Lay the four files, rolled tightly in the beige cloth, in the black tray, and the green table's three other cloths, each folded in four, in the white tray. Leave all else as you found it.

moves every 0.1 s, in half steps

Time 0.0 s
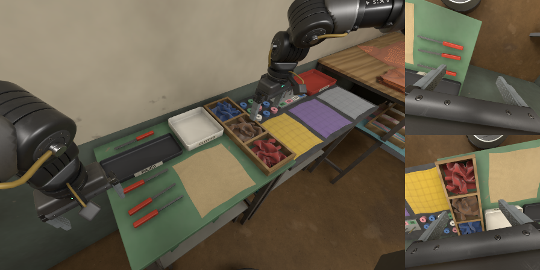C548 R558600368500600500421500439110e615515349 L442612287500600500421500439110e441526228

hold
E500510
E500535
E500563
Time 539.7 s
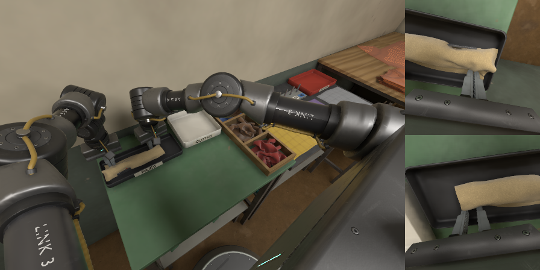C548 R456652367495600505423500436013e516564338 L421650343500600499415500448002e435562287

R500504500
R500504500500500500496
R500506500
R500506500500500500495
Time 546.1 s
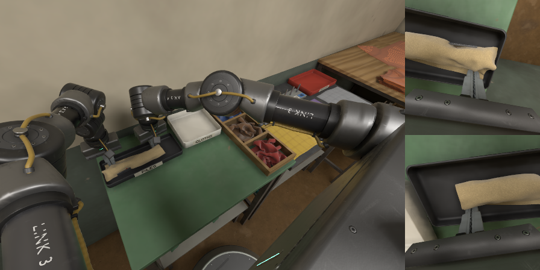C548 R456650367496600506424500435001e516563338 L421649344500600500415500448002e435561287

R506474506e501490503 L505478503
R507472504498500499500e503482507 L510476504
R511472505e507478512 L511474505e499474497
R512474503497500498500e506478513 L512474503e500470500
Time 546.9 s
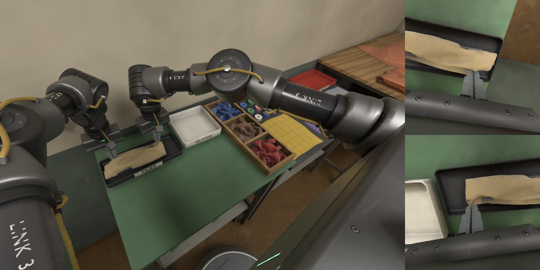C548 R461639367498600503424501435001e519554343 L426639344500600500415500448002e433551286

R513482494 L512486493e494480491
R507488497 L506490499e498488496
R503496499498500499500
hold
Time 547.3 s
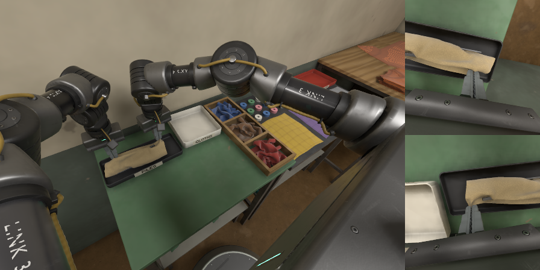C548 R462637367498600503424500435001e521551346 L427637343500600500415500448002e433549285

hold
L501500498
hold
hold
L500500500
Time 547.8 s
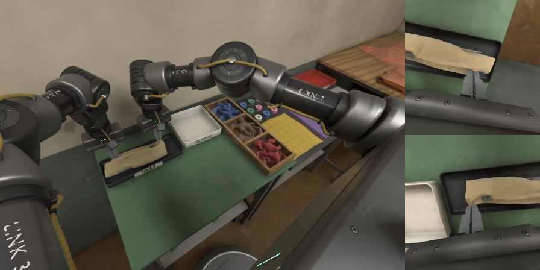C548 R462637367498600503424501435001e521552345 L427637343500600500415500448002e433549285

hold
hold
R506496502 L504496500
R511492502 L511494502
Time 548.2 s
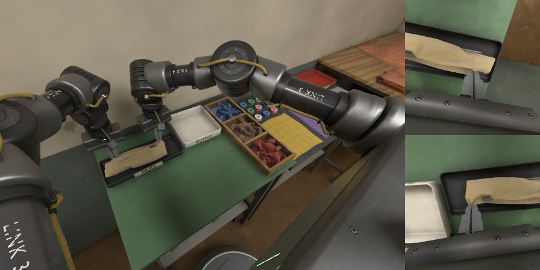C548 R462636367498600503424501435001e521551346 L427637343500600500415500448002e433549285

R516488505 L517490504
R518484505499500502500 L519488503
R521482501 L519488503
R520484498 L519488500
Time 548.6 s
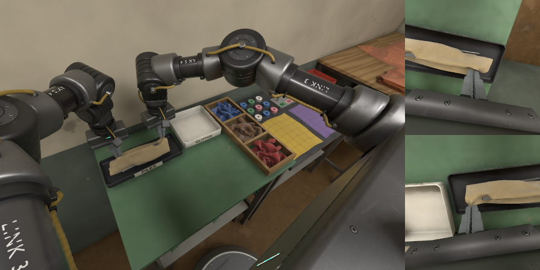C548 R466633367498600502424500435001e526547352 L431635344500600500415500448002e433547285

R518486497 L515492498
R514488497 L512494496
hold
hold
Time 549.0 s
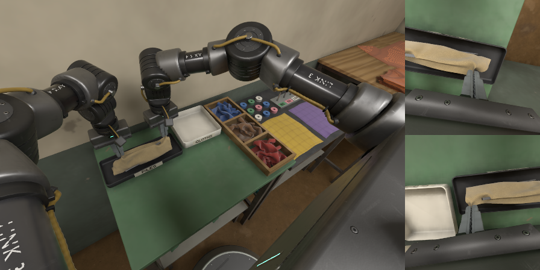C548 R468632367497600502424500435001e529545355 L433634343500600500415500448002e433546285

hold
hold
hold
hold
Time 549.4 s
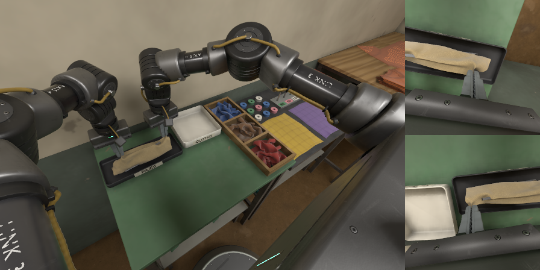C548 R468632367498600502424500435001e529545355 L433634343500600500415500448002e433546285

hold
hold
R502506501 L502506501
R505514503 L503512502498502499500
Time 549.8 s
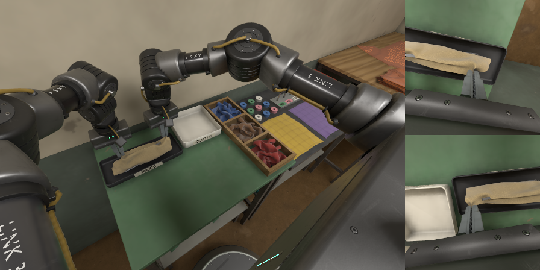C548 R468633367498600502424500435001e529545355 L433635344500600500415500448002e433547285

R506520506 L504516505
R507520507503500499500 L507518507
R511518509501500498500 L511516509
R513514509 L514512511
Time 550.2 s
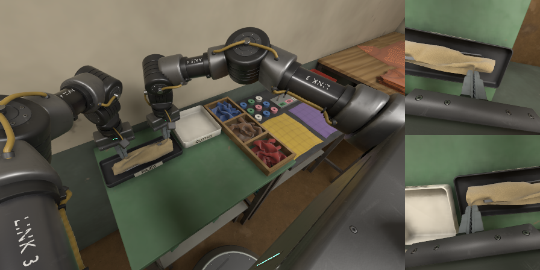C548 R470637369499600503424501435001e529548356 L435638345500600499414500449002e435549287

R517510514498500499500 L517508514
R519508515497500498500 L520506513
R517506514497500498500 L517504514
R513502509497500498500 L512504510
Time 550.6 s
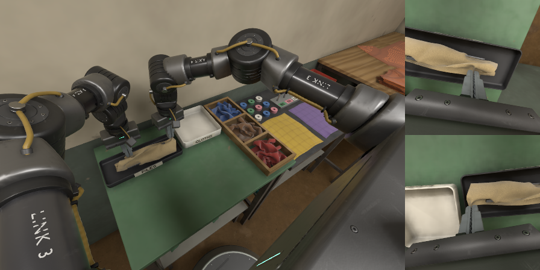C548 R474639372500600501424500435001e531549359 L438639348500600499414500449002e438551290

R507500504
L503500499501500498500
hold
hold
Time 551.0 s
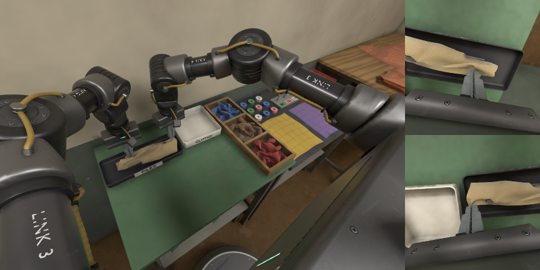C548 R474639372500600500424500435001e532549359 L439640348501600500414501449002e438551290

hold
R499492497 L498492499
R497484493 L496486495
R493476488 L492478490501498503500
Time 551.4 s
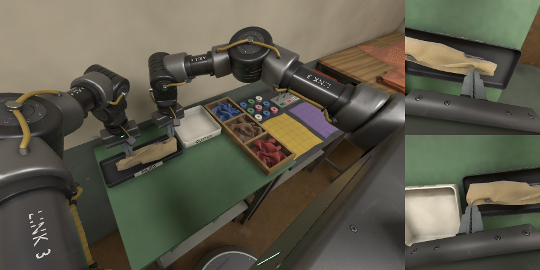C548 R474637371500600500424500435001e532548359 L439638348501600500414501449002e438550289

R491474485 L488476485
R490478482 L489480484
R493486481501502498500 L492488483500498500500
R498490477 L496492481
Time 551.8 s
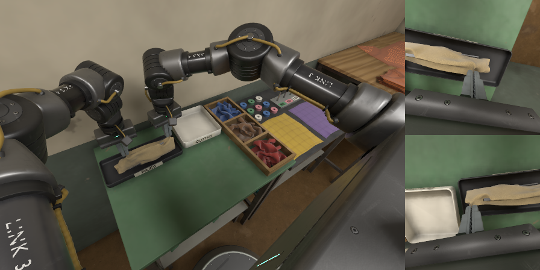C548 R472633367501600501423501436001e530546357 L436634344500600500415500447002e434548286

R500494474500502500500 L499492476500498500500
R507496474500502500500 L506496475e481486478
R512500477500504500500 L511498476e488484485
R516504479500504500500 L514502478e490486486
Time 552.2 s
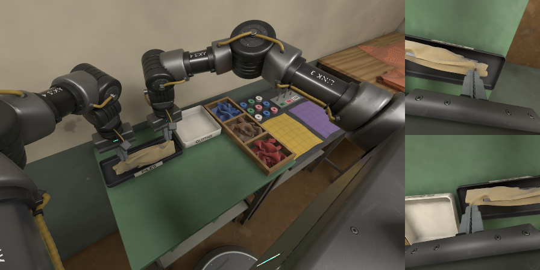C548 R473632362500600501422501437001e531545358 L438634339500600500415500447002e431545282

R517508480498504499500 L515506481e492492490
R515510481500504500500 L515510484e490498489
R515512481 L515512481500498500500
R515514481500502500500 L515512481
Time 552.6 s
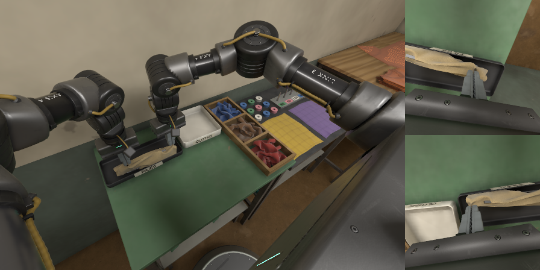C548 R476635358500600501421501439001e534546361 L441636335500600500416500446002e429545280

R515518481 L514514483
R515522481 L512518484
R514522483 L512520484
R511518486 L511518486
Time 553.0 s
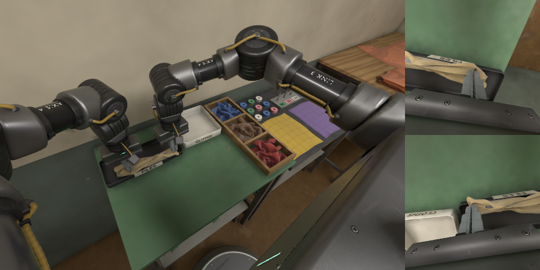C548 R479639354500600501420501440001e535548363 L443640332500600500416500446002e427547278

R509514489 L506514490
L503506495
hold
hold
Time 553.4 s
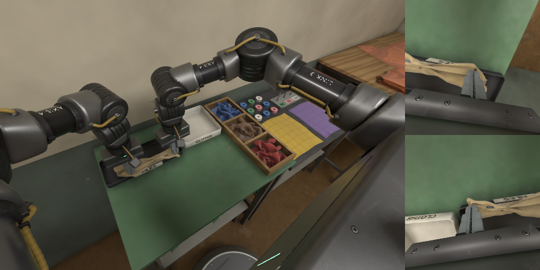C548 R480640353500600501420501440001e536550363 L444641331500600500416500446002e426548278

hold
hold
L503502495
L508506491
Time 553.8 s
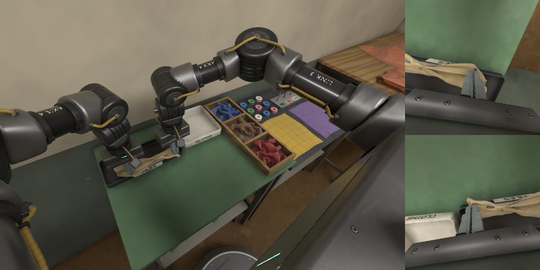C548 R480640353500600501420501440001e536550363 L445641330500600500416500446002e426548278

L511512486498502499500
L515514484
L516516482
L516518482
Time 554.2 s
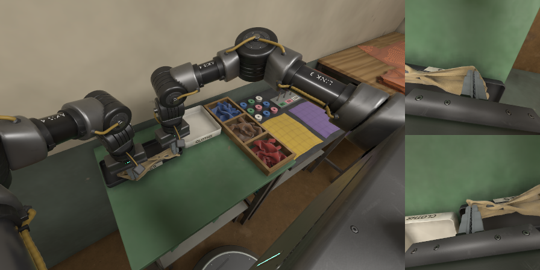C548 R480640353501600501420501440001e536550363 L447644328500600500415500447002e425550277

L512516484
L510514488500500500507
L508510491
L503504495500500500514
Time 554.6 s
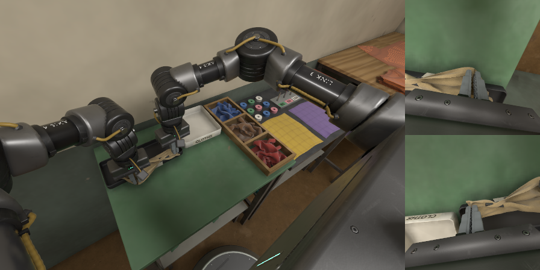C548 R480640353501600501420501440001e536550363 L449647325500600500415500447014e424553276

L501500498
L501498498500500500504
L498488499500504500500
L496474500500510500504e501476498
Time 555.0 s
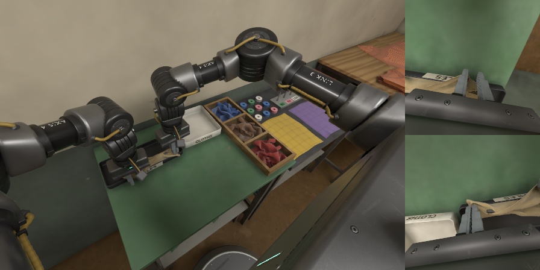C548 R480640353501600501420501440001e536550363 L449645325500600500414500449024e424552276

L492464502500514500500e500466496
L490462501500518500500
L489472502500522500500
L488480504500524500500
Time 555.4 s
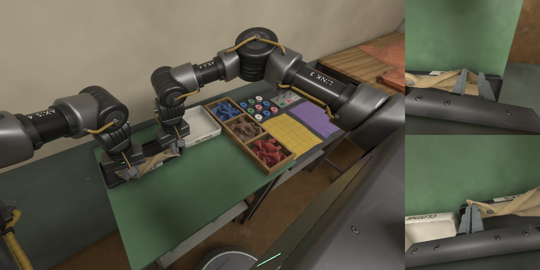C548 R480640353501600501420501440001e536550363 L447639325500600500409500459024e424546274

L488488504500524500500
L487490506500526500503
L485490505500530500500
L485492505500532500500
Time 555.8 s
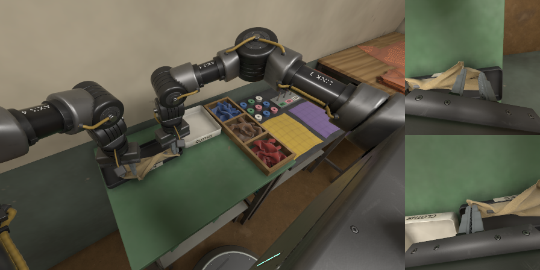C548 R480640353501600501420501440001e536550363 L444637326500600500402500481027e424543274

L486492507500534500500
L486492507500536500500
L485492509500536500500e508482505
L485492509500538500500
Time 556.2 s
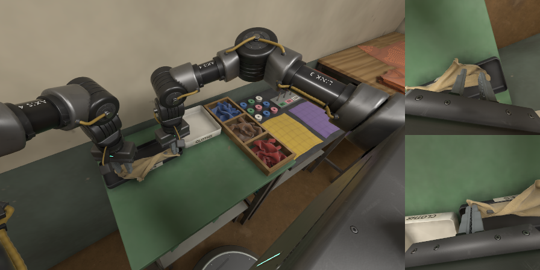C548 R480640353501600501420501440001e536550363 L441635328500600500400500507027e425541274

L485492509500540500500
L483492508502538501503
L483494508500538500500
L483496508500538500500
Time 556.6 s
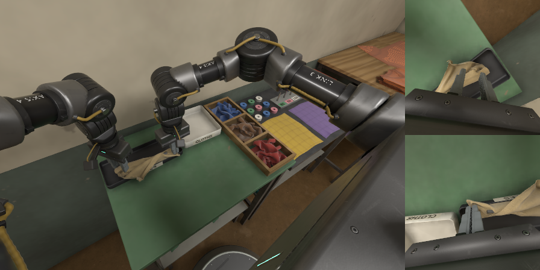C548 R480640353501600501420501440001e536550363 L437634330500600500407501535030e426538275

L485496509500540500500
L485494509500538500500
L485494509502536501500
L486496507502536501500
